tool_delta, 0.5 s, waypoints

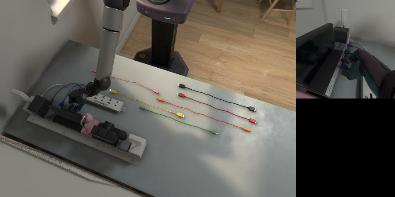R -382 963 399, -28 84 -46, -91 -7 41, 5, tips 15 33 124, 15 61 126, 7 45 62, -10 43 56, -22 42 51. Base. Camera 1797, -1 90 43, 100 1 0

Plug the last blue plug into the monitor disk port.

R507493505491500516495t502521492i504478491m500500501r500500500l501500500 B500500500
